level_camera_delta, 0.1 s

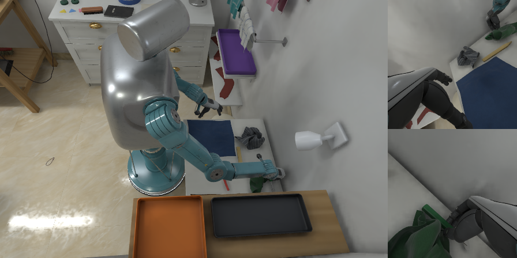R 510 1062 335, 0 100 0, 100 0 7, 11, tips 15 32 124, 21 58 126, 4 59 125. L 161 928 645, 0 100 0, -97 0 -24, 96, tips 15 12 123, 21 -106 124, 4 -106 125. Base. Camera 1079, 7 86 51, 100 -8 0

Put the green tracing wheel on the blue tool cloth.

R500491500500500500489t502518494i499488496m500495498 Lm500500500 B500500500
